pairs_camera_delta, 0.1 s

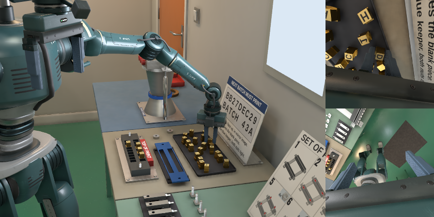R -203 -67 768, 0 93 38, -46 33 -82, 110. L 194 128 1595, -1 93 37, 94 13 -30, 23. Base. Camera 749, 0 -93 -38

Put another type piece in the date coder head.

R: position x=+0 y=+0 z=+0 | L: position x=+0 y=+0 z=+0 rotation rx=+0.0 ry=+0.4 rz=+0.2 grip=-22 | base forward=+0 left=+0 turn_left=+0.0
